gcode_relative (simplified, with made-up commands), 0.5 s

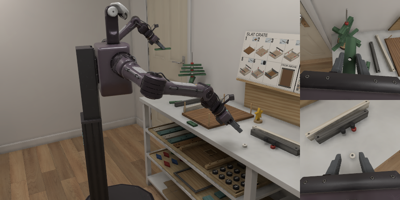R 577 -453 102, 67 -23 -71, -32 -95 0, 44. L 493 486 400, 70 0 -71, 0 -100 0, 29. Base. Camera -155 -1566 668, 24 92 -30, 96 -26 -4

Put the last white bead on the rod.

T1 G91 G1 X0.4 Y-0.1 Z-0.3
T2 G91 G1 X73.3 Y16.9 Z-7.8 A0.0 B-0.4 C3.4 S0.1
